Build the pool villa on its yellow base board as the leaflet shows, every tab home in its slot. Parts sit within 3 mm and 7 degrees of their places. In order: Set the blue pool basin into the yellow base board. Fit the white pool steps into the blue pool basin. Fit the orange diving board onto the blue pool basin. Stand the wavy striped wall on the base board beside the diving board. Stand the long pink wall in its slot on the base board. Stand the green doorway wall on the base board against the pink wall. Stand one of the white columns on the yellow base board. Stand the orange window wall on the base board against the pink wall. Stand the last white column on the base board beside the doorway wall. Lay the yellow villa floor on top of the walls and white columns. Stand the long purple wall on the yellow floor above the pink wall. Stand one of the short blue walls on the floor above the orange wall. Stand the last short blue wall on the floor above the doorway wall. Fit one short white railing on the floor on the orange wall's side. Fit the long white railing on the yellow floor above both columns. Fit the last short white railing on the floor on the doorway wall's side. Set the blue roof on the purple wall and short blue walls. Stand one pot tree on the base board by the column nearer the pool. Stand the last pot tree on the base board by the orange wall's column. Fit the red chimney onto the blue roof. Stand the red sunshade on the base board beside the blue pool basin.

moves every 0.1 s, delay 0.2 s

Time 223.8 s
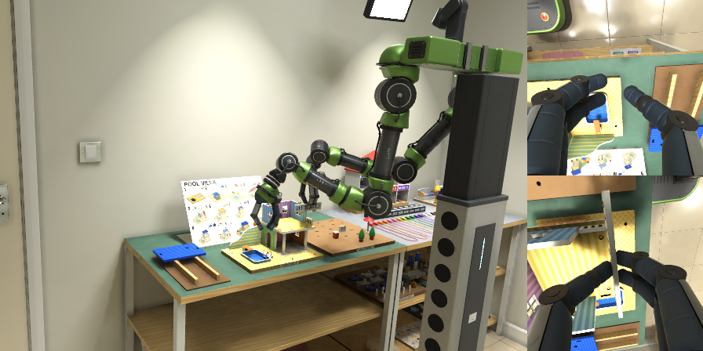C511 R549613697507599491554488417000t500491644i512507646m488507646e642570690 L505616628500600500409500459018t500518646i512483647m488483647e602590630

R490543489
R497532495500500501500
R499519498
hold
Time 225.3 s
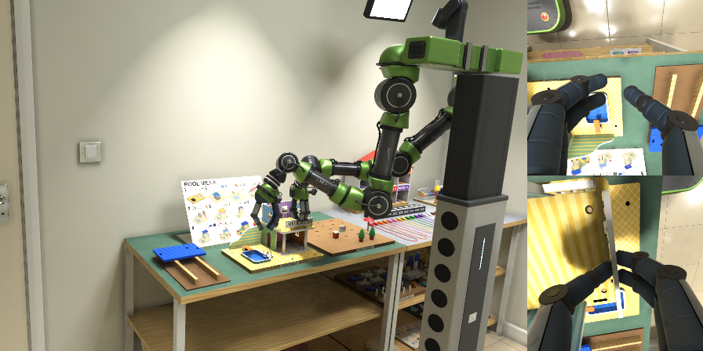C511 R542627691506599491553489416000t500491644i512507646m488507646e634562686 L505616628500600500409500459018t500518646i512483647m488483647e602590630

R501500500
R500502501
R499502501
R500502501
R501502501
R501502501500501501500
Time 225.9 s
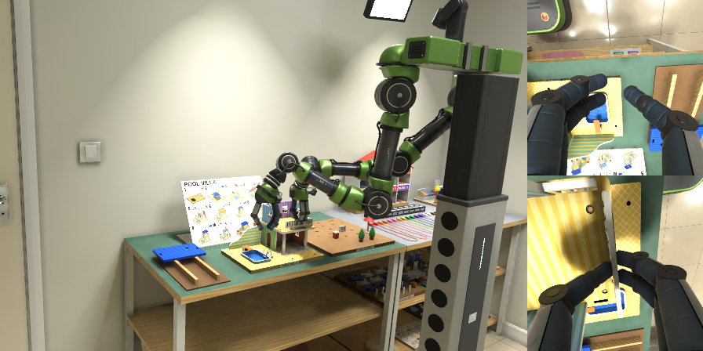C511 R542628691506599491553489416000t500491644i512507646m488507646e634562686 L505616628500600500409500459018t500518646i512483647m488483647e602590630

R501503500
hold
R502503499
R502504499
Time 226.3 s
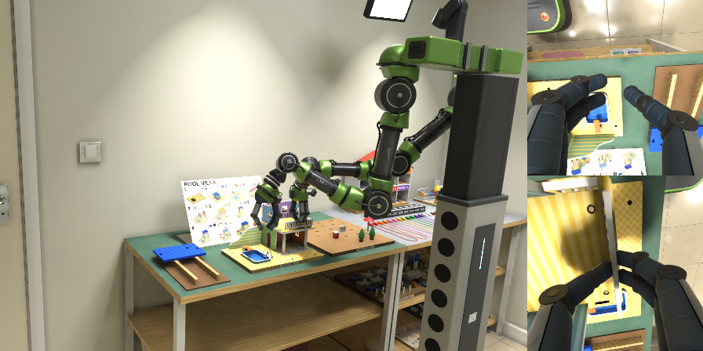C511 R541629691505599491553489416000t500491644i512507646m488507646e634562686 L505616628500600500409500459018t500518646i512483647m488483647e602590630

R502506499
R502508499
R502507499
hold
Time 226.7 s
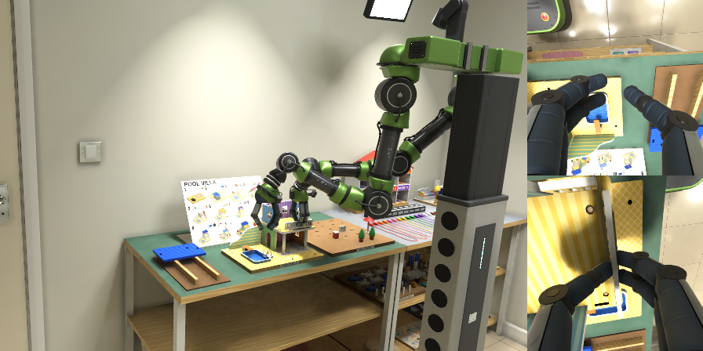C511 R541630691505599491553489416000t500491644i512507646m488507646e634562686 L505616628500600500409500459018t500518646i512483647m488483647e602590630

R502499500
hold
hold
hold
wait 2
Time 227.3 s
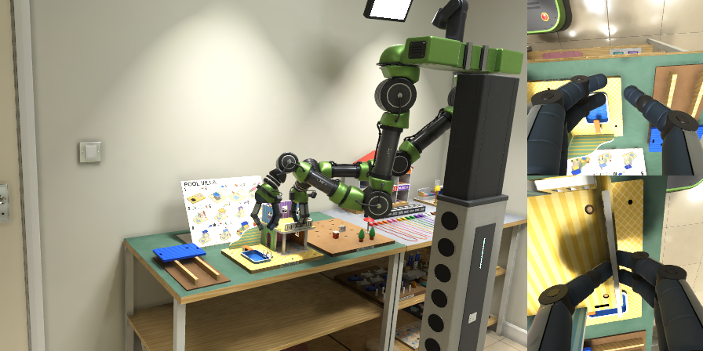C511 R541631691505599491553489416000t500491644i512507646m488507646e634562686 L505616628500600500409500459018t500518646i512483647m488483647e602590630

hold
R501500500t500512495i500488494m500488494
Rt500504498i500496498m500496498
Rt500499500i500501500m500501500
Rt500498500i500502500m500502500
Rt500497500i500503500m500503500
Rt500496500i500504500m500504500
Rt500494500i500507500m500507500
Rt500496501
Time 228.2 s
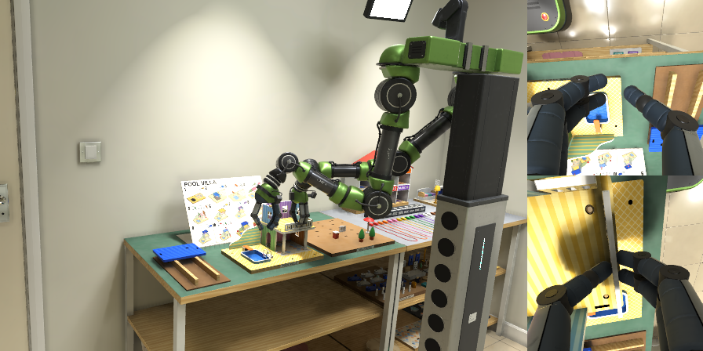C511 R541631691505599491553489416004t500488644i512509646m488510646e634562686 L505616628500600500409500459018t500518646i512483647m488483647e602590630

hold
Rt500499501
R501497500m500501501
R501486500
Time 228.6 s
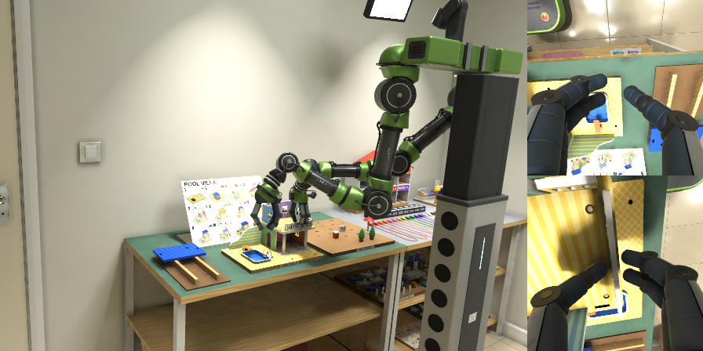C511 R541631691505599491553489416016t500483645i512516646m488516646e634562686 L505616628500600500409500459018t500518646i512483647m488483647e602590630

R501471500
R502454501
R504442503
R509440509
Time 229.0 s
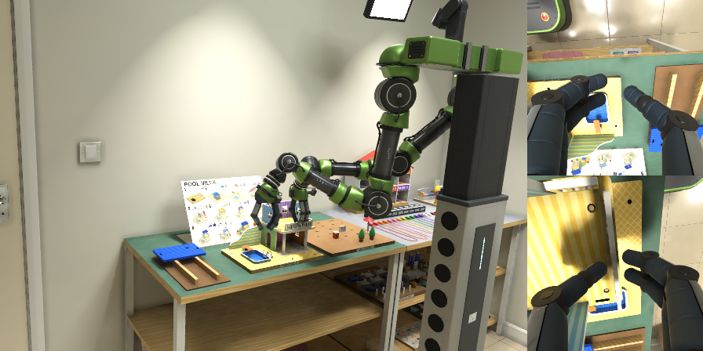C511 R541626691505599491553489416017t500482645i512516646m488517647e634562686 L505616628500600500409500459018t500518646i512483647m488483647e602590630

R514446517500500499500
R523464529
R530483539
R537504548
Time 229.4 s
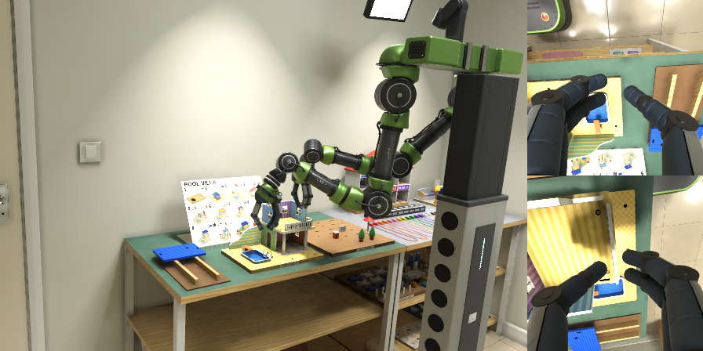C511 R543609694505599491553490416017t500482645i512516646m488517647e636564687 L505616628500600500409500459018t500518646i512483647m488483647e602590630

R540517552
R541525555500499499500
R541529555
R542531555
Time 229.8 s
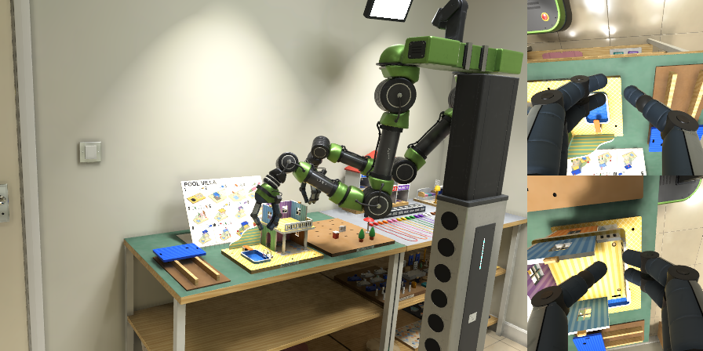C511 R554610708506599490553489416017t500482645i512516646m488517647e644570693 L505616628500600500409500459018t500518646i512483647m488483647e602590630

R542531555
R542531555
R542531555500500500500
R542531555
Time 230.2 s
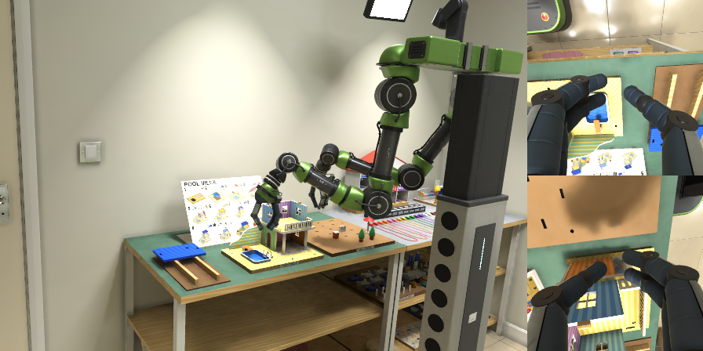C511 R567619724506599490554488416017t500482645i512516646m488517647e655578698 L505616628500600500409500459018t500518646i512483647m488483647e602590630

R542532555
R542532555500500500500
R542532555
R542531555
